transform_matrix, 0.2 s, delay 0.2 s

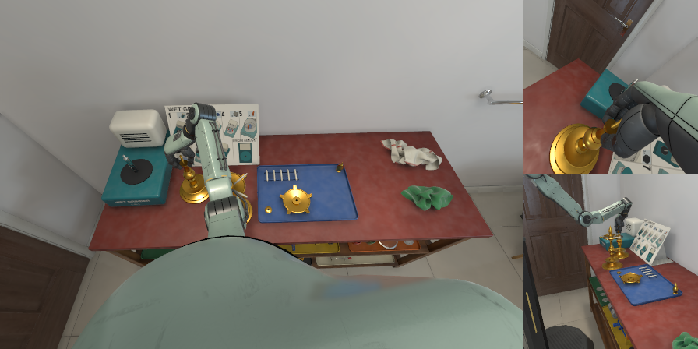R 705 45 208, -1 0 -100, 37 93 -1, 16, tips 19 38 148, 31 73 150, 7 74 149, -13 49 72. Base. Head -23 57. Camera 95 -28 939, 50 -22 -84, -40 -92 0
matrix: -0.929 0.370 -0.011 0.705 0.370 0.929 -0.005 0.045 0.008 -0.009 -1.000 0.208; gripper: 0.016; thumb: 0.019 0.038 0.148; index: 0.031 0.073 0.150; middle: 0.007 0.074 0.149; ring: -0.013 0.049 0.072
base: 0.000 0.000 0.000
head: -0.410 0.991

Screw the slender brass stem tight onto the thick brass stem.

matrix: -0.564 0.826 -0.004 0.705 0.826 0.564 0.003 0.045 0.004 -0.002 -1.000 0.208; gripper: 0.001; thumb: 0.021 0.050 0.144; index: 0.030 0.066 0.147; middle: 0.007 0.068 0.147; ring: -0.013 0.050 0.069
